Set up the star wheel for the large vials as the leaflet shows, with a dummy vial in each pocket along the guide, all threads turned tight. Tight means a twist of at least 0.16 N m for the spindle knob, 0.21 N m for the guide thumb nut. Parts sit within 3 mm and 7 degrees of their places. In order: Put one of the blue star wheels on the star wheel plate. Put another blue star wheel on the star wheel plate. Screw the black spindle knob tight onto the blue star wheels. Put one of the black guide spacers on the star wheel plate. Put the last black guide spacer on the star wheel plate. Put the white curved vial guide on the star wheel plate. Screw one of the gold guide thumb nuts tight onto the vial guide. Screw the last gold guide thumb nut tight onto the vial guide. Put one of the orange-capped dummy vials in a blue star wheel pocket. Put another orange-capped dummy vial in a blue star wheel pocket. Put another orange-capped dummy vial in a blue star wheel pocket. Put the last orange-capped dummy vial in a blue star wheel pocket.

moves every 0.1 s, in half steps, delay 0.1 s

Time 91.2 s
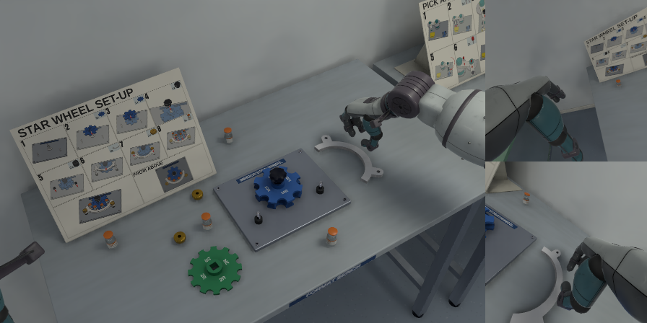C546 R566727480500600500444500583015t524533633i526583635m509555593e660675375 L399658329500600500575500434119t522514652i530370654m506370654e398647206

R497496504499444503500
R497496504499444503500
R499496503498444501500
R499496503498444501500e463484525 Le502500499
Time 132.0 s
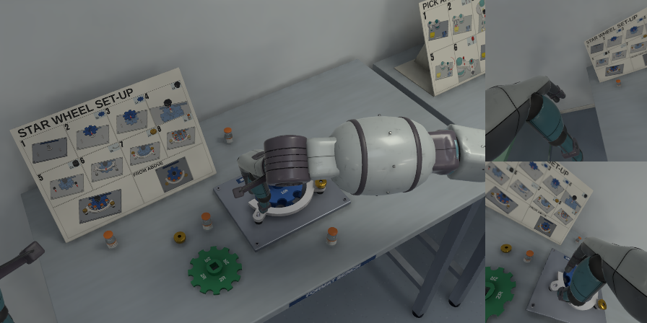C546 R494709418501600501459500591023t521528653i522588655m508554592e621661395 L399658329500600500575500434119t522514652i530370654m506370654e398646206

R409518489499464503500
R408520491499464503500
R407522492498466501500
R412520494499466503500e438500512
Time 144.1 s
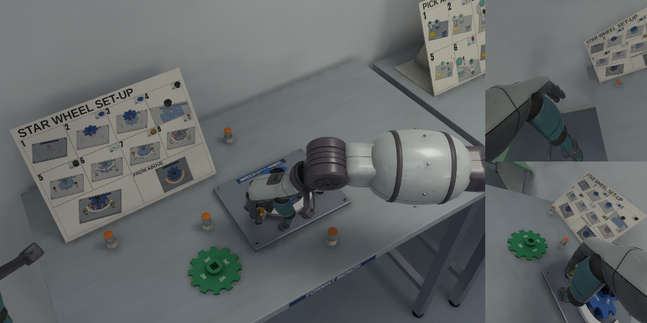C546 R501722412500600500410500545021t522528653i523584654m509554593e641671387 L399658329500600500575500434119t522514652i530370654m506370654e398646205

R487500546i498507501
R501500534i498506501
R503500514i498502500
hold
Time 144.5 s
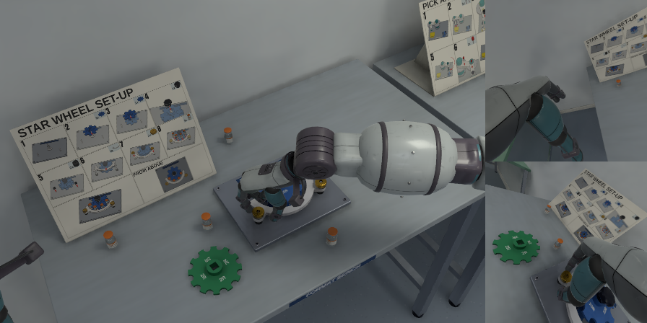C546 R498722419500600499410500544024t522528653i522591655m509554593e636669390 L399658329500600500575500434119t522514652i530370654m506370654e398647205

Ri500498499
hold
Ri500498500
Ri500498500
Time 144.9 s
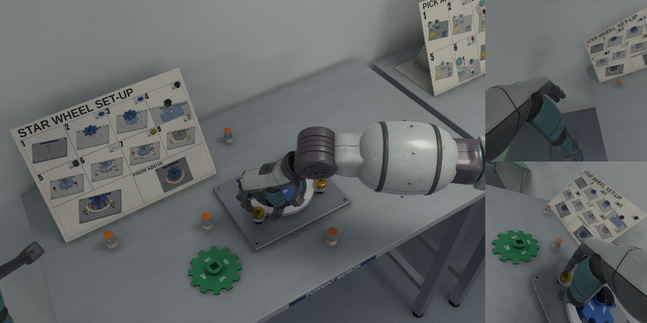C546 R498722419500600500411500545024t522528653i522591654m509554593e636669390 L399658329500600500575500434119t522514652i530370654m506370654e398647206

hold
R503500501
R517500511i500498500
R535500517
R547502506
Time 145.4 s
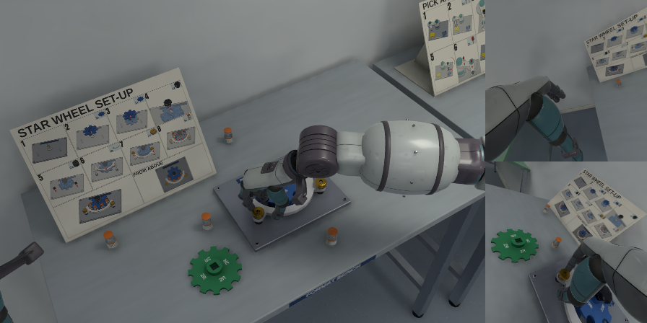C546 R500722420500600500410500545025t522528653i522592655m509554593e637670389 L399658329500600500575500434119t522514652i530370654m506370654e398647205

R547502486i501495499
R532500464i501493499
R510500451i501492499
R483500452
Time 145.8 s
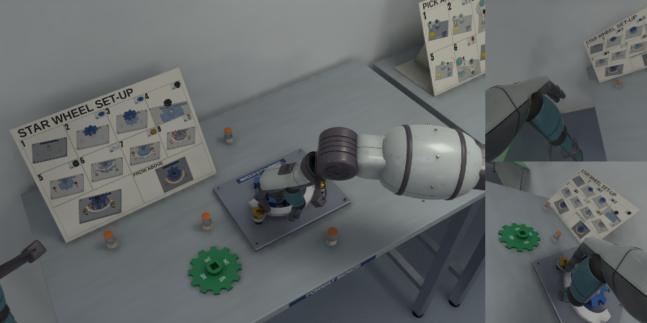C546 R509722417499600500411499545023t522528653i522588654m509554593e645671385 L400658329500600500575500433119t522514652i530370654m506370654e398647206

R462502468
R453502494i500501500
R457502517i500503500e458488523
R472500536i499505501e469488515
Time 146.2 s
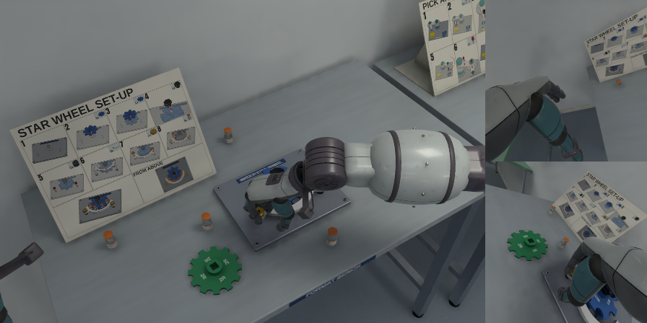C546 R501722412500600499410500545020t522528653i523583654m509554593e641671387 L399658329500600500575500434119t522514652i530370654m506370654e398647205

R491500546i499506501
R516500546i498506501
R539502533
R550502509i499499500
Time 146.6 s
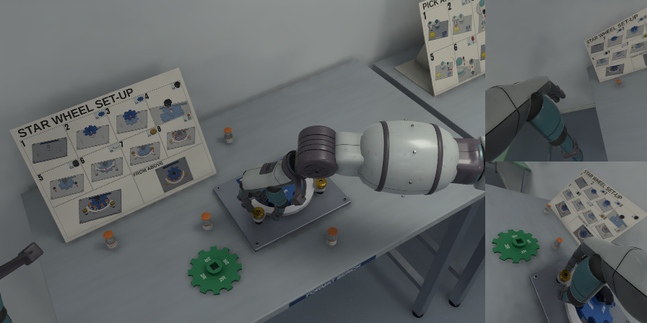C546 R500722420500600499410500544025t522528653i522593655m509554593e637670389 L399658329500600500575500434119t522514652i530370654m506370654e398646205

R550500486i500496500
R531498465i500493500
R510500451i501492499
R483500452i500493499
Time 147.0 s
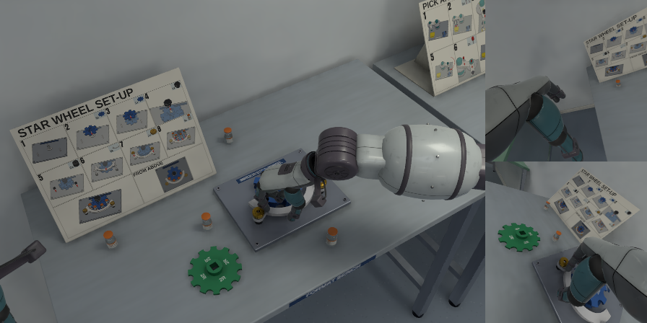C546 R509722417499600500411499546024t522528653i522589655m509554593e645671385 L400658329500600500575500433119t522514652i530370654m506370654e398646206

R462502468
R453502494i500501500
R456502515e458488523
R472500536i499505500e468488516
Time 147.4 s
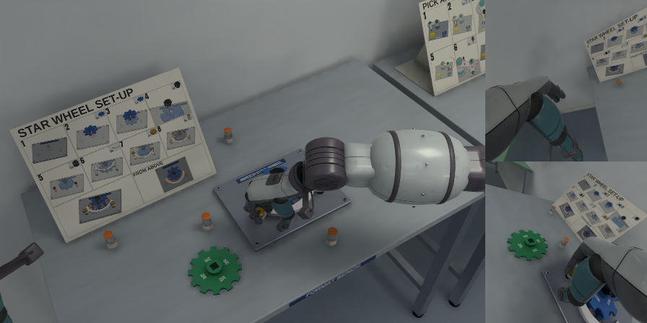C546 R501723412500600499410500545021t522528653i523583654m509554593e641671387 L399658329500600500575500434119t522514652i530370654m506370654e398646205

R488498545i499506501
R501500534i498505501
hold
hold
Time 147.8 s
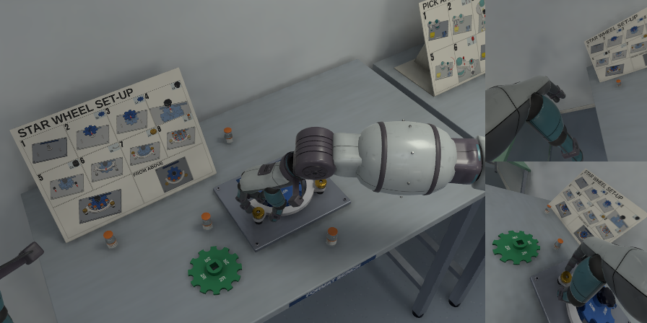C546 R498723419500600499410500544024t522528653i522590655m509554593e636669390 L399658329500600500575500434119t522514652i530370654m506370654e398647205

R500498500i500498499
hold
Ri501497499
Ri500498500
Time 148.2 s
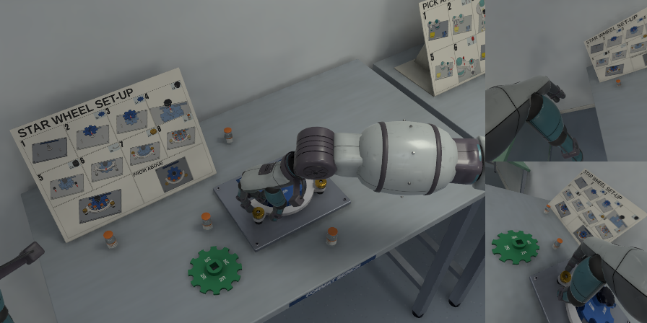C546 R498723419500600499411500545023t522528653i522589654m509554593e636669390 L399658329500600500575500434119t522514652i530370654m506370654e398647206

Ri500498500
R503500501
R512500509i500497500
R525500516
R536500512
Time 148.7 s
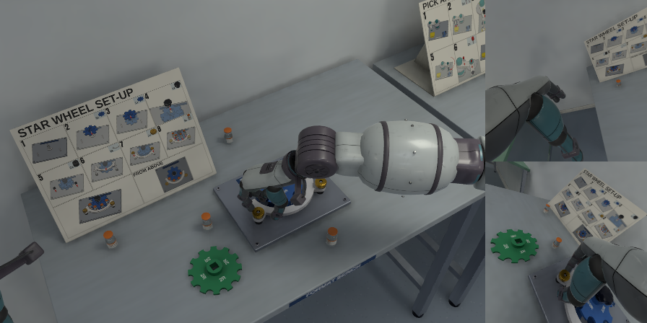C546 R500722420500600500410500545024t522528653i522590655m509554593e637670389 L399658329500600500575500434119t522514652i530370654m506370654e398647206

R541500500
R538500486i501494499
R528500473i501493499
R515500464i501493499
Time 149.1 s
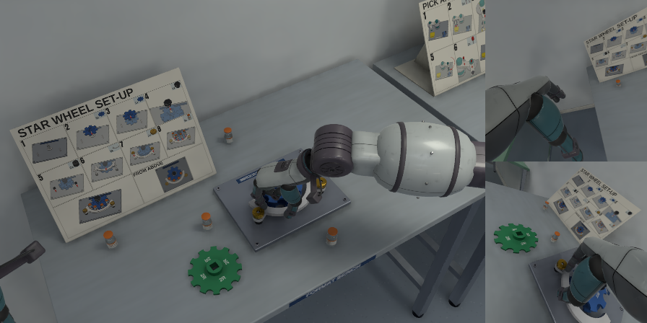C546 R508722420499600500411500545024t522528653i522590655m509554593e643671386 L400658329500600500575500433119t522514652i530370654m506370654e398647206

R503500460
R488502461i500499500
R475502468i500503500
R464500484500500500500
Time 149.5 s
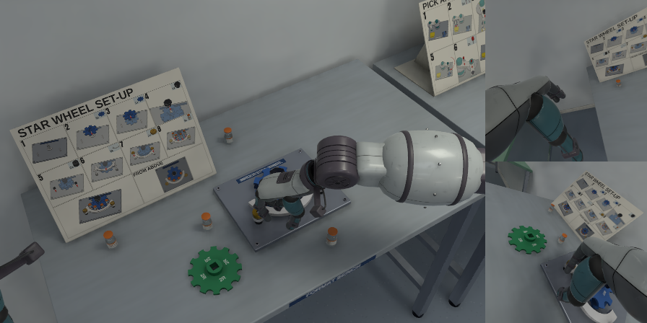C546 R507722412500600500411500545021t522528653i523585654m509554593e646672385 L399658329500600500575500434119t522514652i530370654m506370654e398647205

R457500496
R459500516i499502500e462488521
R466500530e466486517
R480498534
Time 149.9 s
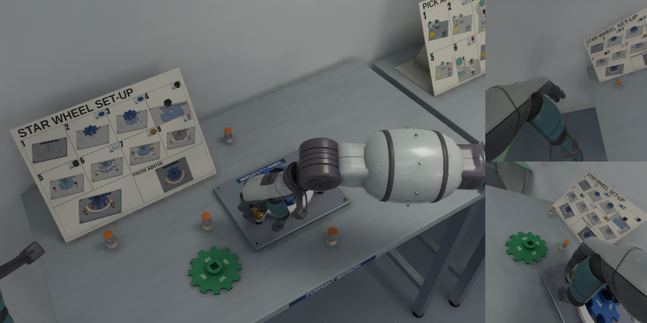C546 R498723413500600500411500545023t522528653i522588654m509554593e638670389 L399658329500600500575500434119t522514652i530370654m506370654e398647206

R493500529
R498500526
R498500522500496500500
R499500514500470500500
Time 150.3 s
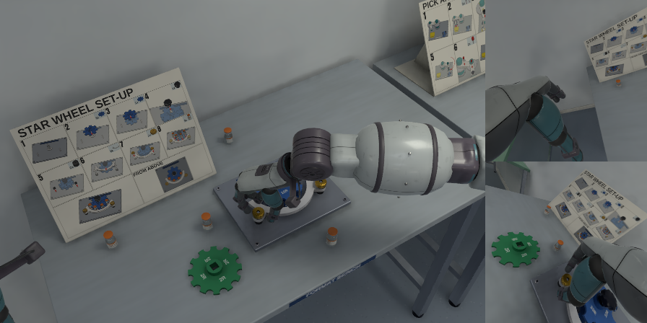C546 R496722419500600500410500544023t522528653i522588654m509554593e634669390 L400658329500600500575500434119t522514652i530370654m506370654e398647206

R498502505500444500500
R501502502501432502500
R500502500500428500500
R500498500498428501500e467500514
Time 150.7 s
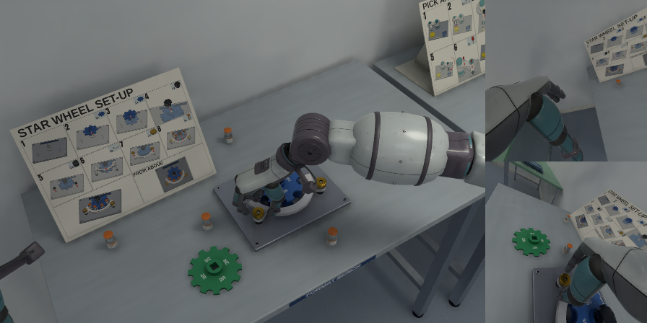C546 R496723420500600500400500505023t522528653i522588654m509554593e633670391 L400658329500600500575500434119t522514652i530370654m506370654e398647205

R497500499498426501500
R498498501500420500500
R499500498499412498500t500503500i500499500e421500526
R499500498499408498500t500504500i500497500
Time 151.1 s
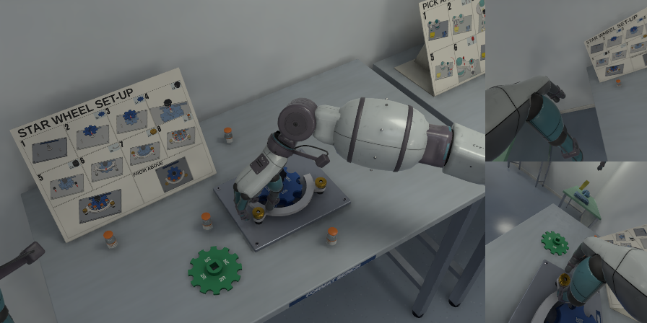C546 R496723420499600501414499449023t522528653i522588654m509554593e623671395 L400658329499600500575500434119t522514652i530370654m506370654e398647206

R498498501499406498500t500504500
R498500501500404496500t500504500i501497500e394498520
R497500499500422496500i500497500
R497498499500460496500t499503500
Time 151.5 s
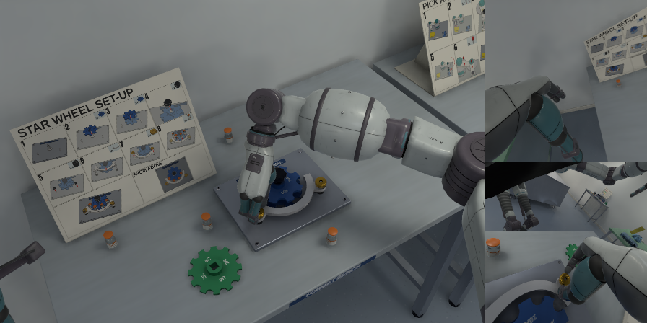C546 R496723420498600500467499406017t522533653i523585654m509554593e604671400 L399658329499600500575500434119t522514652i530370654m506370654e398647206

R502500499t500503500i500497500
R502500499501498497500t500503500i501497500
Rt500503500i500497500
R500500500t500498500i500497500
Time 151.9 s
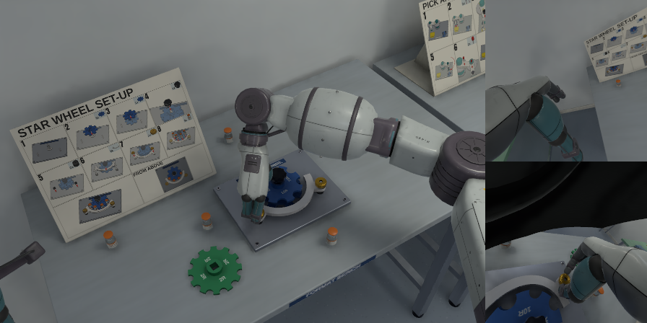C546 R496723420499600500477500403012t521535653i523582654m509554593e598671400 L400658329500600500575500434119t522514652i530370654m506370654e398647206

Ri500497500
R500500500500514500500t500502500i500499500
R500500500500542500500t501512498i501491498m500500497e543496495
R503500501500562500500t502520495i503484495m500499496
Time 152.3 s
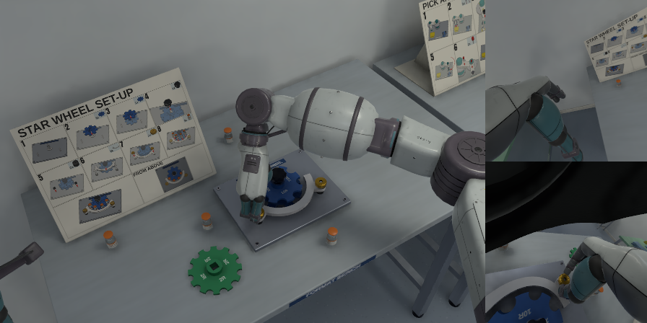C546 R496723420500600500469500405012t521535653i523580655m509554593e599671400 L399658329500600500575500434119t522514652i530370654m506370654e398647205

R503500501498570501500t503522493i503481493
R502500499499572503500t504522493i503479493m500500496e580500483
R502500499501572502500m500500496
R502498499501572502500i503480494m500500496
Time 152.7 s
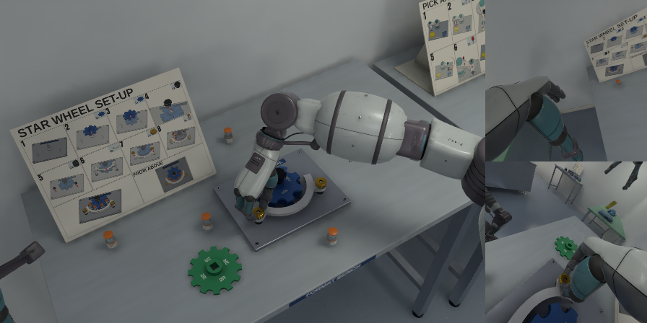C546 R496723420501600500426501433008t519538653i523579654m509554588e613671398 L400658329500600500575500434119t522514652i530370654m506370654e398647206

R502500499499570503500m500500496e566496479
R502500499500570504500
R500500500502572503500t507521494m500500496
R500500500501572502500
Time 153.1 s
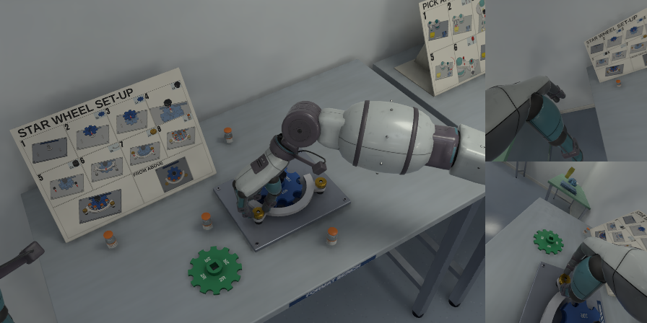C546 R496723420501600499402500480008t517538652i523579654m509554583e626670394 L400658329500600500575500434119t522514652i530370654m506370654e398647206

R500500500501572502500m500501497
R500500500501564502500e526492490
R500500500500482500500t511522494i503481494m500501498
hold
